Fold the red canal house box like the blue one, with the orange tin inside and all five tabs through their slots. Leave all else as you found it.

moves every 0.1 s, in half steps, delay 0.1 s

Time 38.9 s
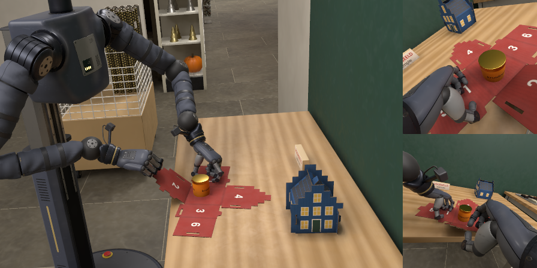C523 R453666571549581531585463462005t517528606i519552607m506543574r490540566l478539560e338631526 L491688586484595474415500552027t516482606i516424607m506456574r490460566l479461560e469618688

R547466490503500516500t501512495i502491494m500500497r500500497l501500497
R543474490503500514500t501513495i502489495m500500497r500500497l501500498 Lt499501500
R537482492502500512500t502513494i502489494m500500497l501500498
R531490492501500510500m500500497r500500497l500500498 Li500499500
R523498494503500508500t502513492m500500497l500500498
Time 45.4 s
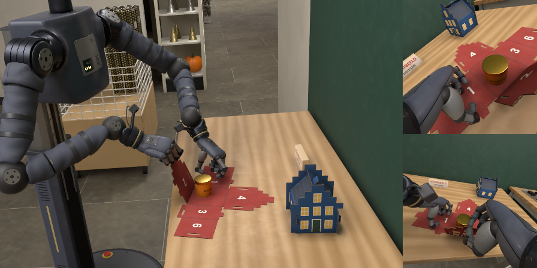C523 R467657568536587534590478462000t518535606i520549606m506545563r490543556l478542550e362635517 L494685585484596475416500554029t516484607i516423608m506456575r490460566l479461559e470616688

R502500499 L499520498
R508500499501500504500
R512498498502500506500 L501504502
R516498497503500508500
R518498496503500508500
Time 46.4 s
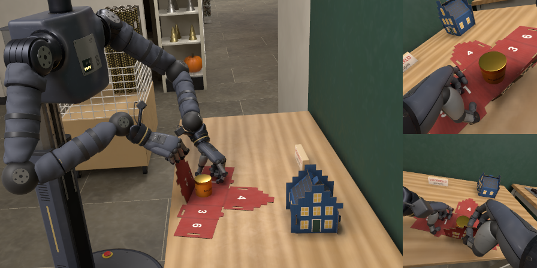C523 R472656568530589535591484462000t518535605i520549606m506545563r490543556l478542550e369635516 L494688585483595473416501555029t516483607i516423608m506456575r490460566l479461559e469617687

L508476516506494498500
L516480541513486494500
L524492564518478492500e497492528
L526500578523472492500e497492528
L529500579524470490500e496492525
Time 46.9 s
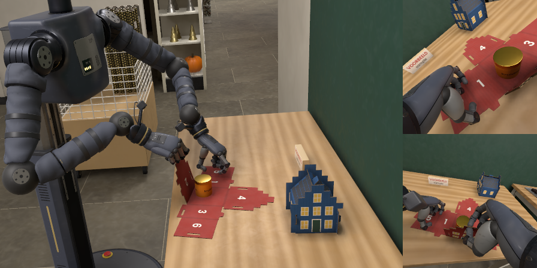C523 R472656568530589535591484462000t518535605i520549606m506545563r490543556l478542550e369635516 L498685598492598484409499541029t516484607i516423608m506456575r490460566l479461559e469615693

L527502573524472490500
L524506564520478491500
L518514547515484495500
L512522530509488497500
L506524513
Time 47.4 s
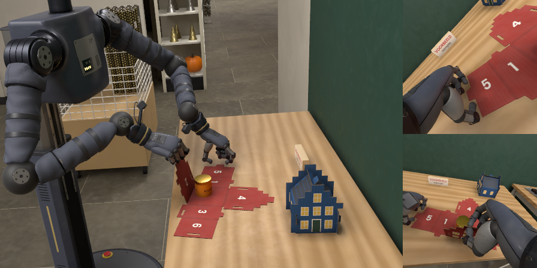C523 R472656568530589535591484462000t518535605i520549606m506545563r490543556l478542550e369635516 L503686613500600498403500524029t516484607i516423608m506456575r490460566l479461559e467615697

L503520503
hold
hold
hold
Lt501495500i501505500
hold
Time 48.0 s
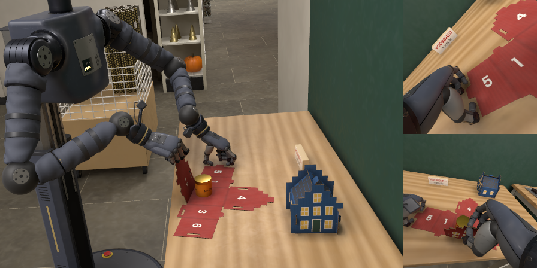C523 R472656568530589535591484462000t518535605i520549606m506545563r490543556l478542550e369635516 L504689614500600499403500522029t516484607i516423607m506456575r490460566l479461559e466616696

Li501505500
Lt500497500i500505500
Li500505500
Li500505501
Lt501498500i501504501
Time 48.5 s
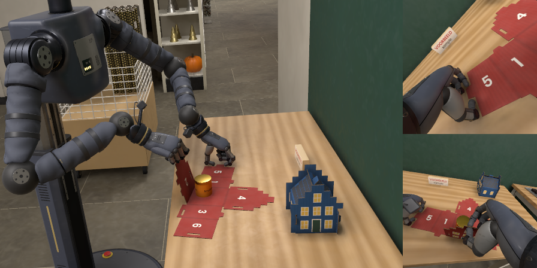C523 R472656568530589535591484462000t518535605i520549606m506545563r490543556l478542550e369635516 L504689614500600499403501522019t516478606i517431607m506456575r490460566l479461559e466616696

Lt501496500i500505500
Lt501496500i499500500
Lt501496500i500499500
Lt501496500i500499500
hold
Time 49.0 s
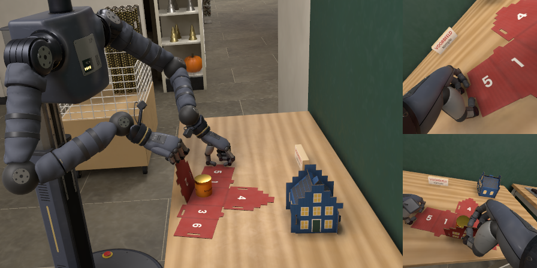C523 R472656568530589535591484462000t518535605i520549606m506545563r490543556l478542550e369635516 L504689614501600499403501522014t517473606i517433607m506456575r490460566l479461559e466616696

Lt500497500
Lt500499499i501503499m500500499r500500499
Lt500494497i501508497m500500497r500500497l500500498
Lt501490495i502512495
L499500498m500500497r500500497l501500497
L499490498503500501500m500500497r500500497
L501476497506502500500i502512495m500500497l501499497
L500462494508502497500t501489495m500500497r500500497
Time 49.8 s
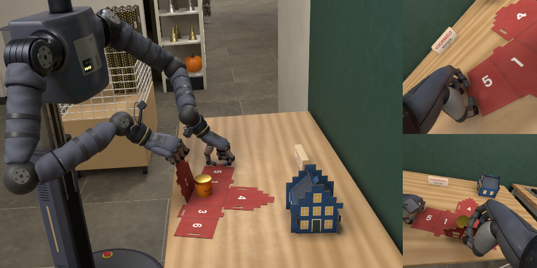C523 R472656568530589535591484462000t518535605i520549606m506545563r490543556l478542550e369635516 L504688614500600501403500522013t517472606i517433607m506456570r491460562l479461556e467616696

L499450490509500497500t500491497i501509497m500500497l500500498e521482488
L497440484514500497500t500491496m500500497r499500497l500500498
L496434476516500497500t501490496i502511496m500500497l500500498
L493434468516500497500t501489495i502512495m500500497r500499498l500499498
L492438465516500497500
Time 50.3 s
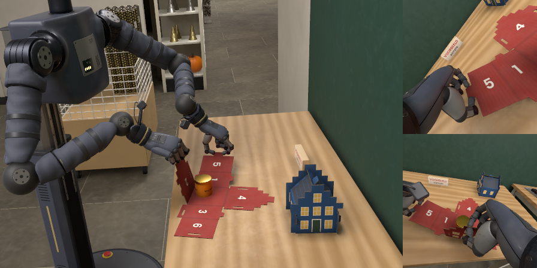C523 R472656568530589535591484462000t518535605i520549606m506545563r490543556l478542550e369636515 L503675611503599511403501523012t517472607i517433608m506456566r490460558l479460553e472612692

L492446465514500497500m500499498r500499499l500499499
L494460470510500499500r499499499l500499499e519486458
L497480484
hold
Lr500498499
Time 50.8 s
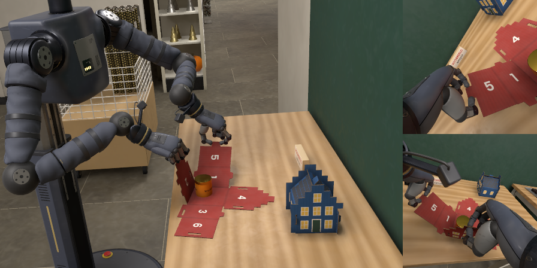C523 R472656567530589535591484462000t518535605i520549606m506545563r490543556l478542550e369635516 L502662604505598521403501523013t517472607i517433608m506455563r490459557l478459551e477609681

hold
L502500499
hold
L504500499
hold
hold
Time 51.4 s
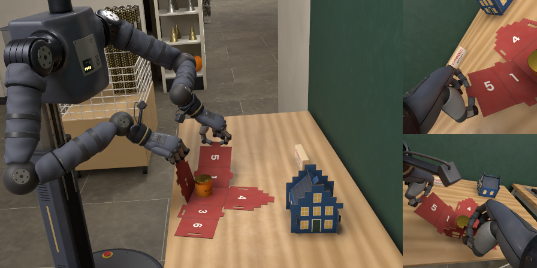C523 R472656568530589535591484462000t518535605i520549606m506545563r490543556l478542550e369635516 L502663604505598521403500523013t517472607i517433608m506455563r490457556l478459551e477609681

L504508507498500501500t501490495i501509496
L505518513496500501500t501496498i501504498
L506526517491500503500t500501500i500499500
L506530517486500503500t500502500i500498500
L505542521480500505500t500504500i500496500
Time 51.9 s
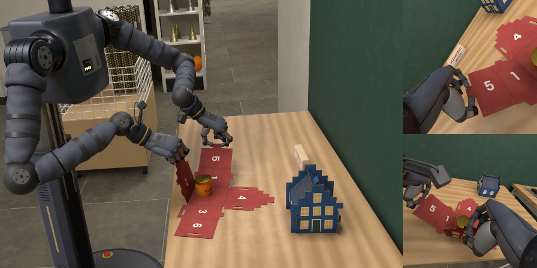C523 R472656568530589535591484462000t518535605i520549606m506545563r490543556l478542550e369635516 L503666607504599516403500523013t517473607i517433607m506455563r490457556l478459551e475610685

L506552525473500507500t499508500i499492500m500501503r500502502l500501501
L509556527469500508500t498509500i499492500m500501507r500501504l500501503
L508554523467500509500m500502507r500502507l501503504
L506548517465500508500t500503500m500500506l501501506e471502550
L505540513467500507500m500500505r500500504l500500504
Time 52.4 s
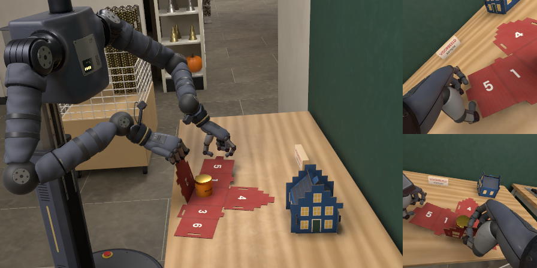C523 R472656568530589535591484462000t518535605i520549606m506545563r490543556l478542550e369635516 L504680612497599490403500523027t515482607i516424608m506457570r490459561l479461554e468613699

L503532509473500507500r500500502l500500502
L501528508477500506500r500500502l500500502
L502522506482500504500
L503516503486500503500r500500502
L503508501r500501501
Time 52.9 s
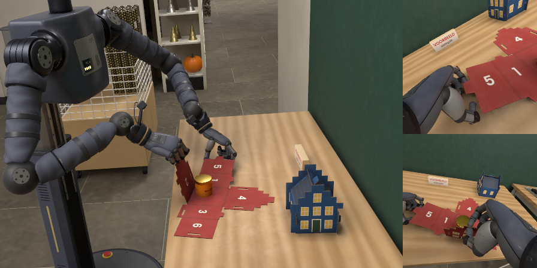C523 R472656568530589535591484462000t518535605i520549606m506545563r490543556l478542550e369635516 L504687613493595469403500523028t516483607i516424608m506457574r490459565l478461559e462614707

hold
hold
L502502499
L504502499
L513500495
L525498492
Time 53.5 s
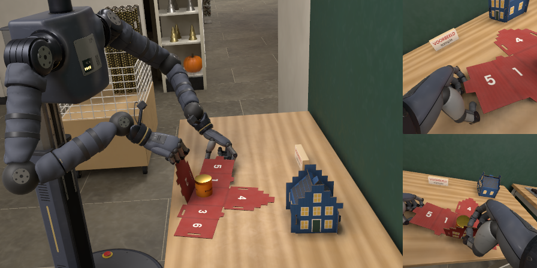C523 R472656568530589535591484462000t518535605i520549606m506545563r490543556l478542550e369635516 L504688614493594467403501523028t516483607i516424608m506457574r490460566l478461559e461615708

L532498489
L530496490
R500510500500502500500 L518482490
R496510501 L507462489
R494512502499502498500 L499442485e518476504
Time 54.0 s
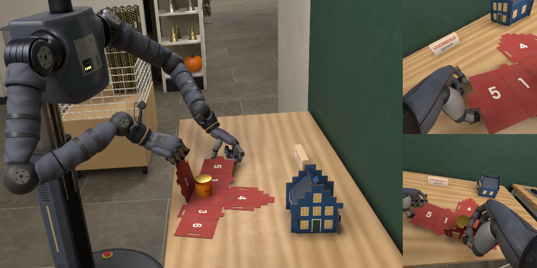C523 R471656568530589535591484462000t518535605i520549606m506545563r490543556l478542550e368636516 L511683611493594467403501523028t516483607i516424608m506457574r490460566l478461559e464613705

R496510501 L496428476
R498510501500500500500 L493424467
R500510500500500500500 L492428458
L490432446
R500510500 L488436439e529490456
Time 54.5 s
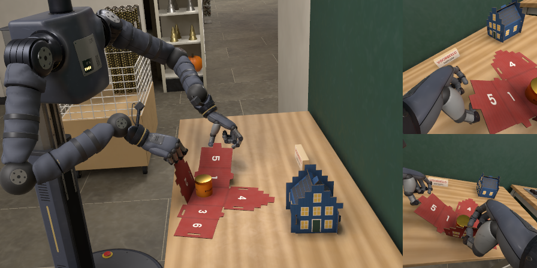C523 R470656568532588535591482462000t518535605i520549606m506545563r490543556l478542550e367636516 L509666603493594467403501523028t516483607i516424608m506457574r490460566l478461559e469608703

L486446433e529492448
L486454427t500500499e526500438
L485466425e521506432
L485474425e519506430
L486484433e512506437
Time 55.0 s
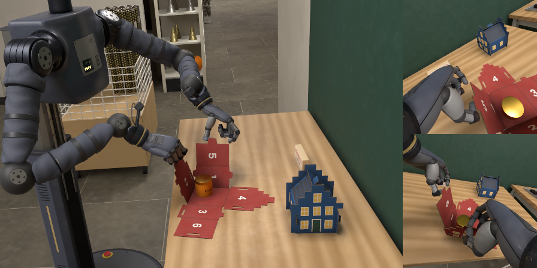C523 R470656568532588535591482462000t518535605i520549606m506545563r490543556l478542550e367636516 L504652582493594467403500523027t516482606i516424608m506457574r490460566l478461559e477608685

L490490444e507506447
L493496460e504504461
L495500472e502502474
L497500486
L501502496
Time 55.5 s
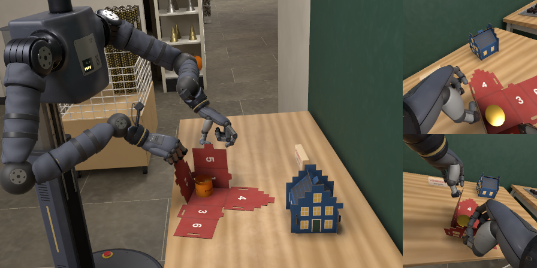C523 R470656568532588535591482462000t518535605i520549606m506545563r490543556l478542550e367635516 L502651572493594467403501523027t516482606i516424608m506457574r490460566l478461559e478609676

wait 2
R504508499
R506508498501500504500
R513506495503500508500
R519506494501502510500
R525506492502502512500
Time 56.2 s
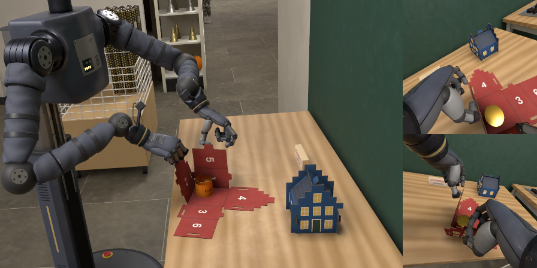C523 R471656568530588535591484462000t518535605i520549606m506545563r490543556l478542550e368635516 L502651572493594467403501523027t516482606i516424608m506457574r490460566l478461559e478609675

R529506492503500514500
R531508492503500514500
R527508491503502514500
R521510493503502516500
R517510494503500514500 L502500499
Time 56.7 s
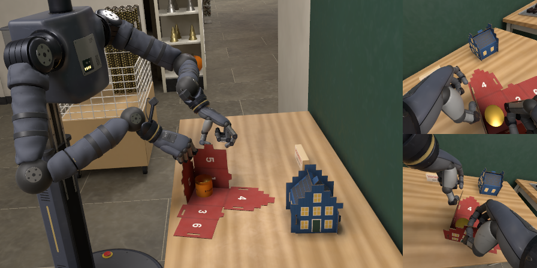C523 R478655566521590537592495461000t518535605i520549606m506545563r490543556l478542550e379635515 L502651572493594467403501523027t516482606i516424608m506457574r490460566l478461559e478609675

R513510495502500512500
R509510497503502509500
hold
hold
hold
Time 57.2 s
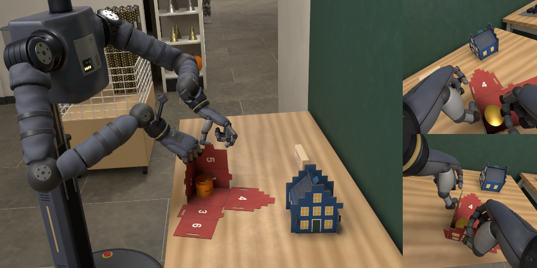C523 R480655566513591540592503461000t518535605i520549606m506545563r490543556l478542550e385635516 L502651572493594467403501523027t516482606i516424608m506457574r490460566l478461559e478609675

R499506498t501506497i501494497 Lt501492500i501508500
R497504499t500501500i500499500 L503502501t501488500i501512500
R497502499t500498500i500501500 Li501512500
Rt500496501i500503500 L501500504t501494500i500505500
R497496499t500495501i500504500 L501500508t501497500i500503500
R499484498t500493501i499512501m500499503r500499502l500499501 L501500510t500502500i500501500
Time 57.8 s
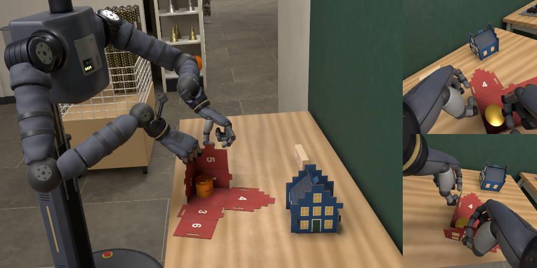C523 R480655565513591539592504461000t518533606i520550606m506545563r490543556l478542550e385635516 L503651573493594467403500523010t517471606i518436608m506457574r490460566l478461559e478609676

R500470494500498500500t499487501i498520501m500499506r501497503l501498505e511490483 L503496509t500504499i501505499r500500499
R502464482502496499500t498489500i497518501r500498506l500499504 L503490509t500501500i500501500r500499500
R504478450507494496500t499494500m500500506r500499504l501498504 L503482508t500498499i500502499
R505500420513492494500i499504500m500500505l501499504 L499474503t501493498i501505498m500500497r500499498l501500498
R503512402516490492500m500499505r500500502l501499504 L488470496502498499500t500499500i500499500m500500501r500500501l500500501
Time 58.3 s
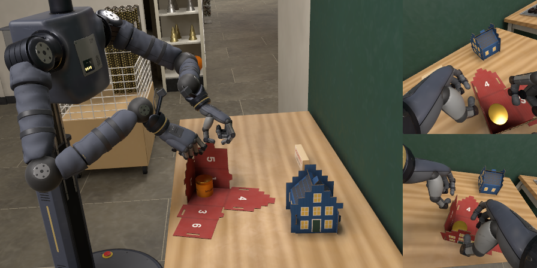C523 R481649558513589543593503464024t517520607i517572607m506544570r490540561l478539555e382629507 L503648575493594466403500523008t517471606i518438607m506457574r490459566l478461559e479607678

R505514397518490490500r500500502 L475470489505498496500t500500501
R505516397518490490500r500500502 L457482479511494490500
R505518397516490492500r500500502l500500501 L439494470515492489500e503504434
R500528401516492492500r500500502 L431502464516492486500e496508421
R493538405516496492500r500500502 L429504465516492486500e491510417
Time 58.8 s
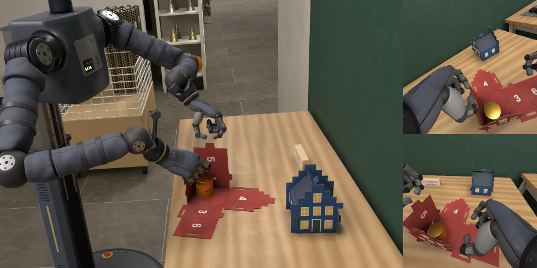C523 R482653534514582556596502473023t517520607i517573607m506543574r490540564l479539559e373619496 L495644572499596473402504519007t517469606i518437607m506457575r490459567l478461560e479607670

R484552415515498495500 L432508468516490486500e484512417
R480562422513500495500 L440512472515492489500e481510424
R481566431511500496500 L460526482510494492500
R483566438511500496500 L480536490
R488564460509500497500 L493540498502500499500
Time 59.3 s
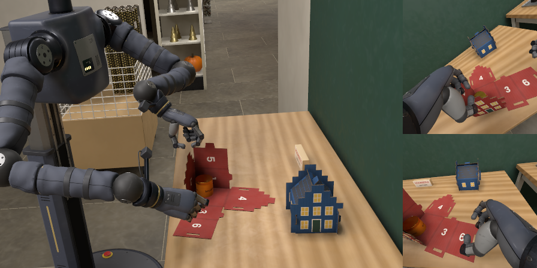C523 R479667511517573567597500475023t517520607i517573607m506543574r490540566l478539559e370618496 L479647564512598486402513513008t517470606i518437607m506457575r490459567l478461560e476610650

R494562481508500497500 L498534501
R499552496506498498500 L501526502
R501540504504500499500 L500518500
R502522506502500499500 L500510500
hold
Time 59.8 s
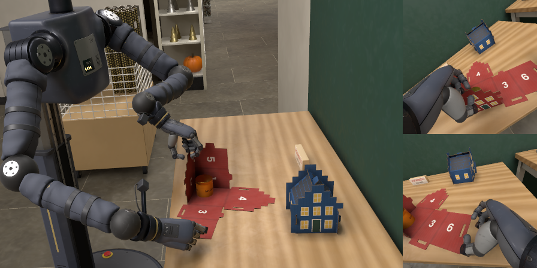C523 R478682506519567572597500475023t517520607i517573607m506543574r490540566l478539559e375627504 L479655563512598487402514513008t517470606i518437607m506457574r490459567l478461560e473614650

hold
hold
Lt500495500i500504500
hold
Li500505500
Lt500498500i500505500
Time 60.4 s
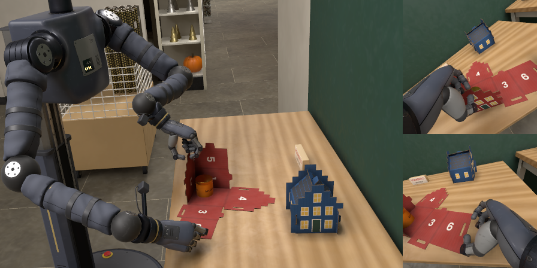C523 R478682506519567572597500475023t517520607i517573607m506543574r490540566l478539559e375627504 L479655564512598487402514513003t517466606i518440608m506457574r490459567l478461560e473614650

Li500505500
Lt500498500i501505500
Lt500498500i501505500
Lt500497500i500499500
Lt500497500i500499500
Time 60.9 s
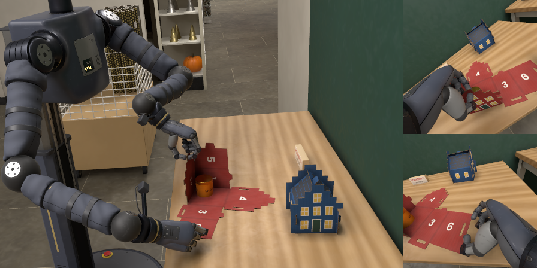C523 R478682506519567572597500475023t517520607i517573607m506543574r490540566l478539559e375627504 L479655564512598487402514513000t517463607i519447608m506457574r490459567l478461560e473614650

Lt500496500
L502502499t500496500
L504502499t501494496i501507496m500500499r500500498l501500499
L505500502496500501500t502488491i502513491m500500497r500500497l501500497
R500500500 L504496507492500503500t503483487i504517488
R496500501 L503492516484500503500i503516489m500500497r500500497l501500497e508500535
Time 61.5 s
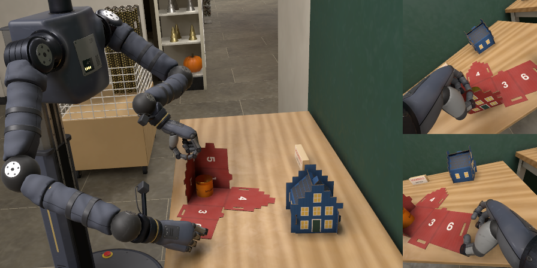C523 R478682506519567572597500475023t517520607i517573607m506543574r490540566l478539559e375627504 L479655564512598486402513513000t517460606i519447607m507457573r490459565l479461559e473614651

R493500504 L500490525477500506500t503482487m500500497r500500497l501500497
R492498507 L500490532473500507500m500500497r500500497
R494496508 L501490534471500508500i503517488m500500497r500500497l500500498
R494498506 L499490528475500506500m500500497r500500497l500500498
R495500504 L499492522482500504500
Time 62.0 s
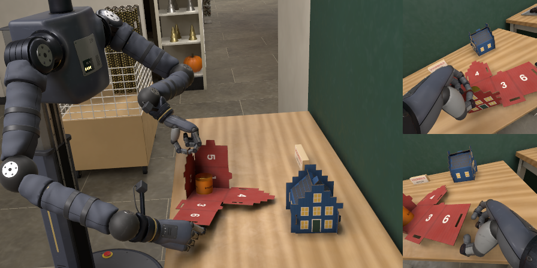C523 R476682507519567572597500475023t517520607i517573607m506543574r490540566l478539559e373627503 L479653569506594467401511511000t517460606i519447608m507457568r490460561l479461555e474616666

L499496511491500503500m500500497r500499497l500499498
L499498504494500502500
hold
Lm500499498r499499499l500499499
hold
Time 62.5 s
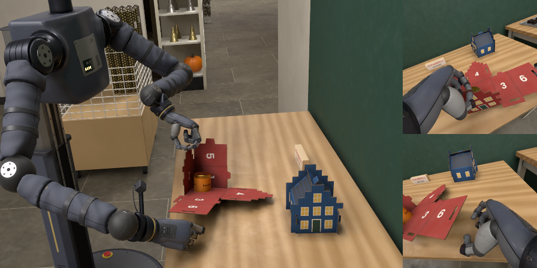C523 R476682508519567572597500475023t517520607i517573607m506543574r490540566l478539559e372626503 L479652572504591458401509510000t517460607i520447608m507456563r490458557l479459551e473617673

hold
Lm500499500r500498499
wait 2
R503478508
R507462515498502501500
R507472521
R506490525
R506498523504500499500
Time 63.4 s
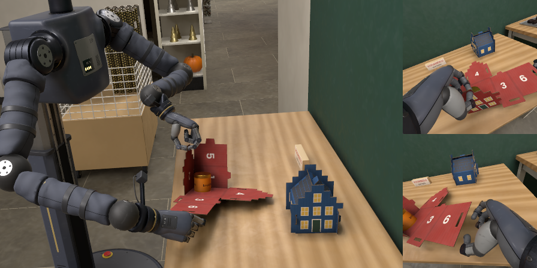C523 R477677511519567571597500474023t517520607i517573607m506543574r490540566l478539559e370625502 L479652572504591458401509510000t517460607i520447608m507455563r490457556l478459551e473617673

R506498523 L500500500
R506494523504500501500 L499502496504500499500
R507484527504500501500 L497504491509500497500
R510470537 L496506482515500495500e506494456
R514462548498500501500i500501501 L494508475521500495500e508492442
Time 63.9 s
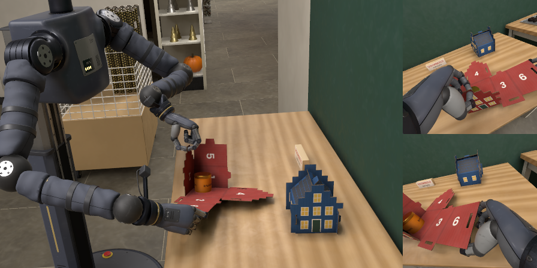C523 R479675517519565574597501474023t517520607i517573607m506543574r490540566l478539559e370625502 L479652571505592461401510510000t517460607i520447608m507455563r490457556l478459551e473617670

R517460562492500501500 L495510472523500494500e503492435
R519464569486500503500 L495512472523500494500
R519472569486500503500 L497512478521500493500
R519480563489500504500 L496510482517500494500
R514488554491500503500t500501499 L497508486511500496500
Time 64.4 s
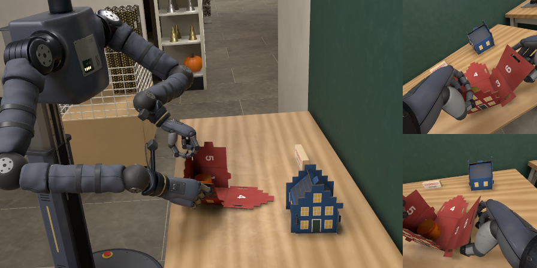C523 R483666533518571568597500474024t517520607i517574608m506543574r490540566l478539559e372622499 L477655565510597480402513512000t518460606i520447608m507455563r490457556l478459551e473615655

R513494544494500502500 L499508490508500499500
R510498535496500501500 L500508494
R510500528496500501500 L501508496502500499500
R508502525
R507502521
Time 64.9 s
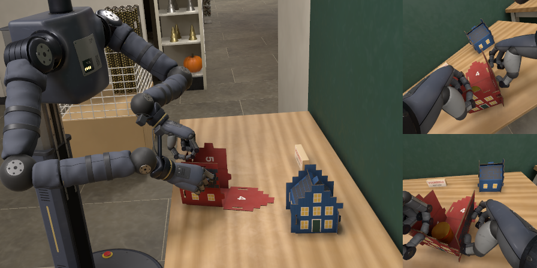C523 R486664545517575564597500474023t516521606i517574608m506543574r490540566l478539559e376626502 L477655563512598487402514512000t517460606i520447608m507455563r490457556l478459551e473614650

R505502515
R505500513 L499508496
R503500509
R504500505
hold
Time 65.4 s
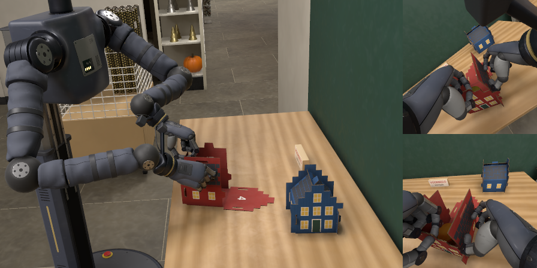C523 R487664549517576563597500474023t516521606i517574608m506543574r490540566l478539559e377628505 L477656563512598487402514512000t517459606i520447608m507455563r490457556l478459551e473614649

Ri499499499
hold
hold
R495500480t500499501 L502506499
R494500458498500501500 L504508501
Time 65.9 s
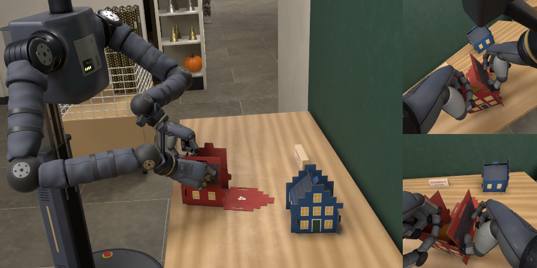C523 R487664549517575564597500474022t516521606i517573607m506543574r490540566l478539559e377628505 L477656563512598487402514512000t517459606i520447608m507455563r490457556l478459551e473614649

R510498437491498505500 L501508502499500498500
R535496429482496510500i500500501 L495508504498500494500t503483489i503517487l500499500
R560492433475494513500 L487508505497500491500
R577492442470494517500 L479508507497500486500
R585498452466492518500 L475510508497502484500
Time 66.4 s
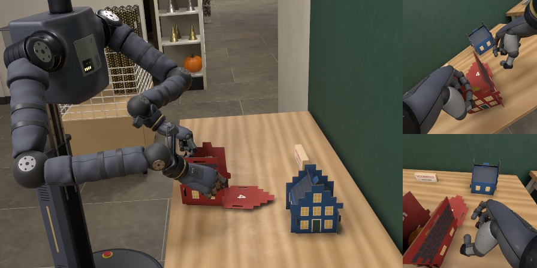C523 R495663532509585552597504477023t516520607i516573608m506543574r490540566l478539559e385622500 L476656564518597486403520512000t517459606i519447608m507455563r490457556l478458551e472615649

R588506466468494519500 L475510508497500484500e492506496
R589524493472496518500 L477510508496500489500
R586540517476496517500 L483510506497500491500
R577546529480496515500 L487510505497500492500
R566540526483498512500 L493508504498500494500
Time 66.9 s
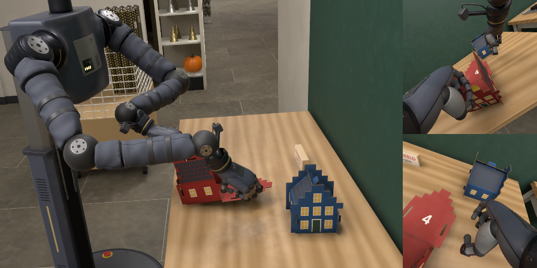C523 R517669528491595530597515481023t516520607i517573608m506543574r490540566l478539559e415617509 L470656565529594483406532511000t517459606i519447608m507455563r490457556l478458551e470617648

R549532519486500509500 L497508503
R534522514491500505500
R518512509494500502500
hold
hold
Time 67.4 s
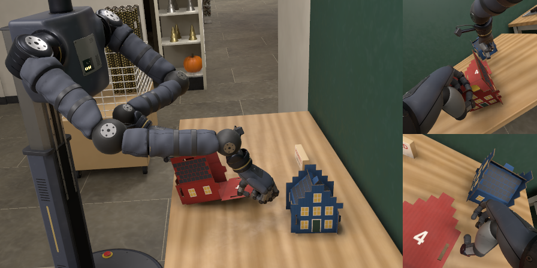C523 R527676532485597521596519480023t516520607i517573608m506543574r490540566l478539559e431613521 L469657565531593482406534511000t517459606i519447608m507455563r490457556l478458551e469618648

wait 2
L503506501
R502502499
R502504499
R503502501
hold
